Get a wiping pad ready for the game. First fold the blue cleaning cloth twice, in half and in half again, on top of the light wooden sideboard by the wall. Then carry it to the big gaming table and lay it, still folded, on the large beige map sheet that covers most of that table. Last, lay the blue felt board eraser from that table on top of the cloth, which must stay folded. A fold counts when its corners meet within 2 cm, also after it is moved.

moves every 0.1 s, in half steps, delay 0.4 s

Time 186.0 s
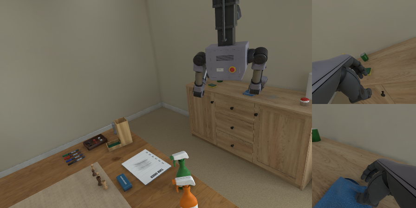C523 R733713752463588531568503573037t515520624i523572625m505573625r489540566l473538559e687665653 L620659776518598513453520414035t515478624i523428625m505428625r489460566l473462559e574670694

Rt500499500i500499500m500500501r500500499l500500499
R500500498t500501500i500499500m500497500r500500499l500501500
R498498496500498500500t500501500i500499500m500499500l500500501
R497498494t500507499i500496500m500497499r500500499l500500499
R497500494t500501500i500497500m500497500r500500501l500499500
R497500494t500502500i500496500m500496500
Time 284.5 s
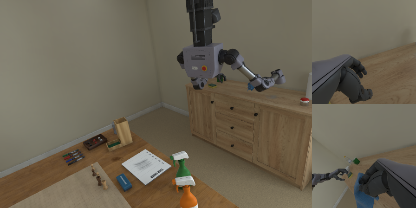C523 R724675725410519539542514590000t515542624i521553626m505549626r488543555l472540551e692652634 L666688797539587470417519448040t515481624i523425625m505426625r489460566l473462559e582666733

L541508493500514496500
R498502498 L520506496500508498500
hold
hold
hold
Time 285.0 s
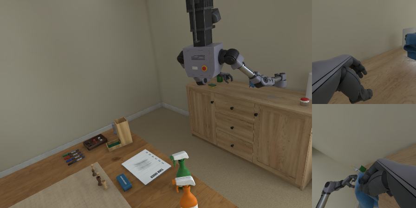C523 R729673730410496543543509590000t515542624i521553626m505549626r488543555l472540551e696649648 L682691795537585463409524465040t515481624i523425625m505426625r489460566l473462559e592659741

L500500500
hold
hold
hold
hold
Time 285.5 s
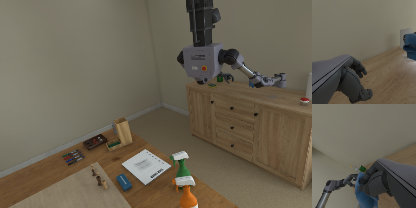C523 R729673730410497543543510590000t515542624i521553626m505549626r488543555l472540551e696649648 L684691794537585462409525467040t515481624i523425625m505426625r489460566l473462559e594657743

hold
hold
hold
hold
hold
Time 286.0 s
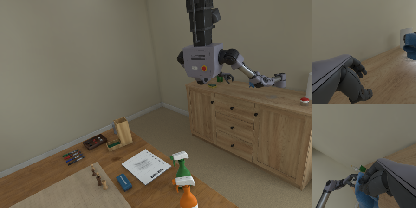C523 R729673730410497543543510590000t515542624i521553626m505549626r488543555l472540551e696649648 L684691794537585462409525467040t515481624i523425625m505426625r489460566l473462559e594657743

hold
hold
hold
R488494519497502494500 L485492511490496497500m500499500
R477488540493504487500 L468482523479490492500t500501500
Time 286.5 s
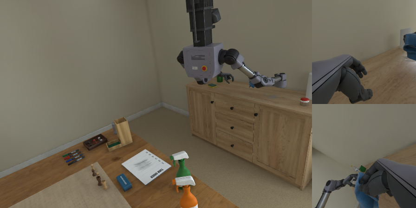C523 R729673730410497543543510590000t515542624i521553626m505549626r488543555l472540551e696649648 L684691794537585462409525467040t515481624i523425625m505426625r489460566l473462559e594657743

R467482553491506483500 L457478533473486492500
R467482553491506483500 L459478531473486492500i500499500
R467480553490506481500 L461476529473486490500
R467482555490506481500 L461476529473486490500m500499500
R465482557492508481500 L459478529473486492500
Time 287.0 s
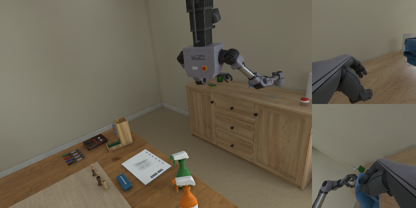C523 R726672736411504545545510589000t515542624i521553626m505549626r488543555l472540551e694651647 L680688797541580456411524460041t515481624i523425625m505425625r489460566l473462559e591658745

R467482555491508483500 L459480529473486492500t500501500
R467480553489506483500 L461478529473486490500
R467480555490506481500 L461478529473486490500i500499500
R467480555492506481500 L459478529473486490500
R465482555492508481500 L459480529471486490500t500501500m500499500
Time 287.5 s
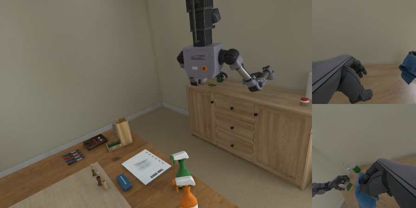C523 R717667751416523549552510585000t515541624i521552626m505549626r488543555l472540551e686657650 L670681805554563444420519443042t515481624i523425625m505424625r489460566l473462559e579661752

R465482555489508483500 L460480527471486492500
R467482555489506483500 L462478527473486492500
R467482555490506481500 L466480523477488492500
R467484553490506481500 L472486518481490492500
R472486544491504485500 L483492511
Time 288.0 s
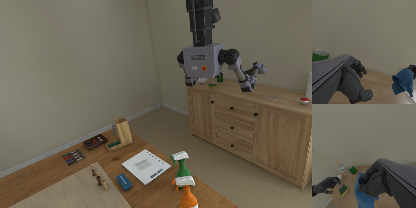C523 R709663765425541551559508581000t515541624i521552626m505549626r488543555l472540551e675662663 L660675812567541438429509430044t515482624i523424625m505424625r489460566l473462559e566662757

R481490533495504490500
R493494517497502494500
hold
hold
hold
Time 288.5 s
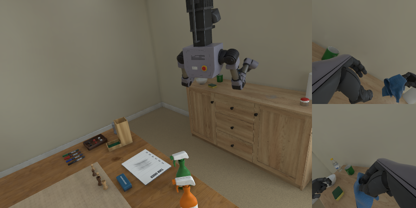C523 R701659779434556550563506577000t515541624i521552626m505549626r488543555l472540551e662661682 L652670817574527438436500423044t515483624i523424625m505423625r489460566l473462559e556662759

hold
hold
hold
L500500500498500500500
hold
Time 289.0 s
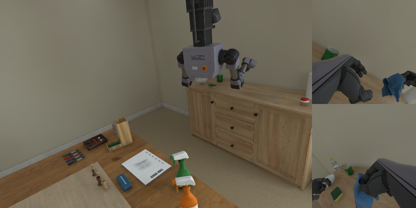C523 R700659780436558550564505577000t515542624i521552626m505549626r488543555l472540551e660660685 L653670817574527438436500423044t515483624i523424625m505423625r489460566l473462559e556662759

hold
hold
hold
hold
hold
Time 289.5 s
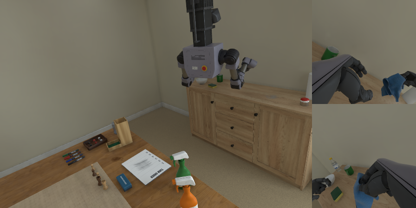C523 R700659780436558550564505577000t515542624i521552626m505548625r488543555l472540551e660660685 L653670817574527438436500423044t515483624i523424625m505423625r489460566l473462559e556662760

hold
R493500507500488500500 L510496497489504507500
R489500513500474500500 L523492494477510512500t500499500m500501500
R493496515500468500500 L529486492471512516500
R491496515500470500500 L527488492471512516500
R487500513500470500500 L525492490471512516500i500501500m500501500
R487500515500470500500 L523492492473510514500
R491498515500468500500 L514494495485506509500
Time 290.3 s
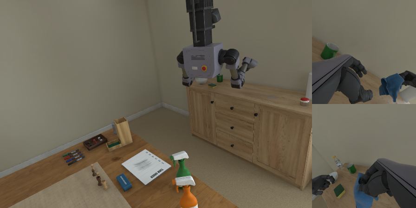C523 R699659781431558544557505582000t515542624i521553626m505549626r488543555l472540551e663658687 L655670816571525434434491426044t515483624i523424625m505423625r489460566l473462559e559661761

R489498515500468500500 L504498498496502504500
R487500515500468500500
R487498515500470500500
R487498517500470498500
R489498515500472498500
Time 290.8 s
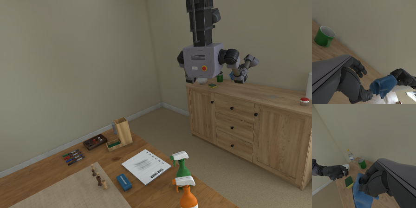C523 R696659785422558522531505595000t515542624i521553626m505549626r488543555l472540551e671649694 L661667813561516423430466437042t515482624i523424625m505425625r489460566l473462559e569656766

R491498507500482500500
hold
hold
R500502500500500500500
hold
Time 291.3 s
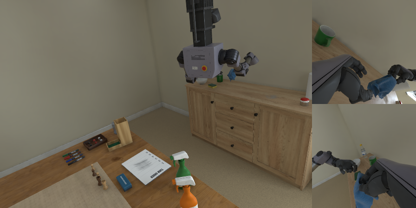C523 R692658788419558499503505600000t515542624i521553626m505549626r488543555l472540551e678635704 L661667813561516423430465438042t515482624i523425625m505425625r489460566l473462559e569656766

hold
hold
hold
hold
hold
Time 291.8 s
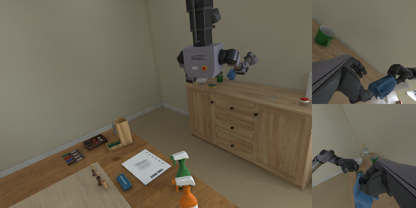C523 R692658788419558497500505600000t514542624i521553626m505549626r488543555l472540551e678634705 L661667813561516423430465438042t515482624i523425625m505425625r489460566l473462559e569656766

hold
hold
hold
hold
hold
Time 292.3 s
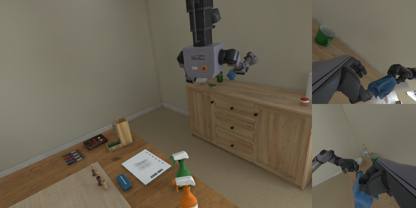C523 R692658788419558497500505600000t514542624i521553626m505549626r488543555l472540551e678634705 L660667813561516423430465438042t515482624i523425625m505425625r489460566l473462559e569656766

hold
hold
hold
hold
hold
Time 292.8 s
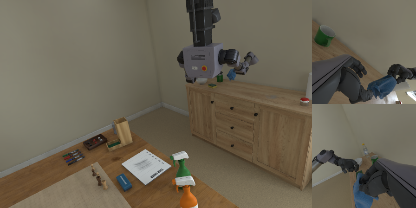C523 R692658788419558497500505600000t514542624i521553626m505549626r488543555l472540551e678634705 L660667813561516423430465438042t515482624i523425625m505425625r489460566l473462559e569656766

hold
R502494502493504491500
R502490502483510485500
R502486504480514480500
R502488504480514480500
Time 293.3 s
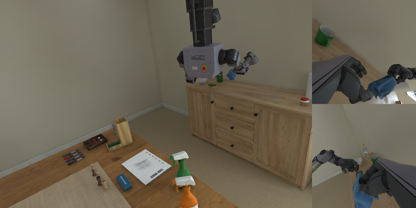C523 R692658788419558497500505600000t514542624i521553626m505549626r488543555l472540551e678634705 L661667813561516423430465438042t515482624i523425625m505425625r489460566l473462559e569656766

R504486504480514480500
R504488504478514480500
R502488504478514480500
R502488504480512480500
R502490504480512480500
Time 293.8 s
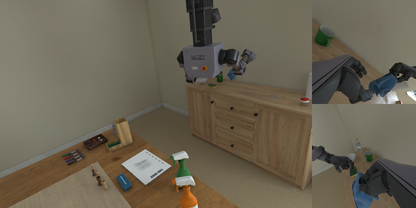C523 R693656789428569495512519597000t515542624i521553626m505549626r488543555l472540551e673635707 L660667813561516423430465438042t515482624i523425625m505425625r489460566l473462559e569656766

R502488504480514480500
R502488504478514480500
R502490504478512480500
R501490506480512480500
R502490504482512480500
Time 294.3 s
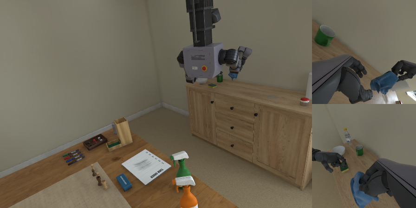C523 R694654789440579489529534589000t515542624i521553626m505548625r488543555l472540551e667631713 L661667813561516423430465438042t515482624i523425625m505425625r489460566l473462559e569656766

R502494502487508487500
hold
hold
hold
hold
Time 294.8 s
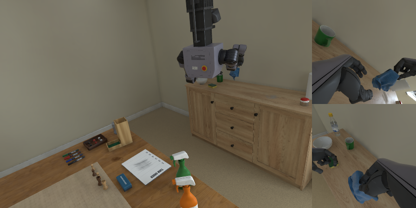C523 R695651790453586481546543578000t515542624i521553626m505548625r488543555l472540551e661625719 L660667813561516423430465438042t515482624i523425625m505425625r489460566l473462559e569656766

hold
R500500500
hold
L510500495500498498500
L530500482505494492500
L546500472507490489500t500499500i500501500
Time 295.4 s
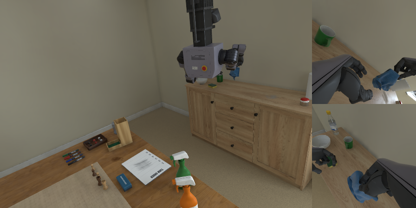C523 R695651790453586480547543577000t515542624i521553626m505548625r488543555l472540551e661624720 L661667813561516423430465438042t515482624i523425625m505425625r489460566l473462559e569656766

L553502468507488487500
L551502470507488487500t500498500m500501500
L544500472507488489500t500499500
L536502475505490490500
L526502480
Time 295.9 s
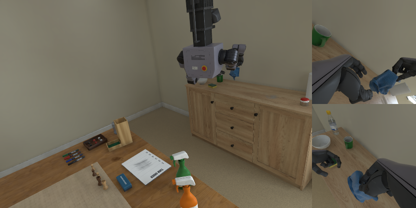C523 R695651790453586480547543577000t515542624i521553626m505548625r488543555l472540551e661624720 L668667809566514426431472433042t515482624i523425625m505425625r489460566l473462559e572658761

L519502486
L517502487
L517502485
L517502483
L515504485
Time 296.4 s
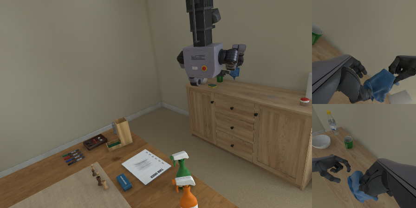C523 R695651790453586480547543577000t515542624i521553626m505548625r488543555l472540551e661624720 L678667803573512432435480427040t515481624i523425625m505426625r489460566l473462559e578661751

L515504485
L513502487
hold
hold
hold
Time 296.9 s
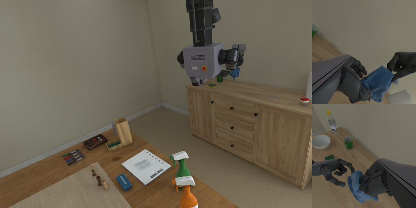C523 R695651790453586480547543577000t515542624i521553626m505548625r488543555l472540551e661624720 L682668799573512432435480427040t515481624i523425625m505426625r489460566l473462559e581661748

hold
hold
hold
hold
hold
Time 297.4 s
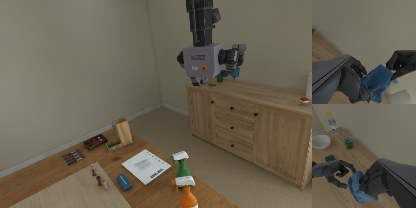C523 R695651790453586480547543577000t515542624i521553626m505548625r488543555l472540551e661624720 L684668798573512432435480427040t515481624i523425625m505426625r489460566l473462559e583661747

hold
hold
hold
hold
hold
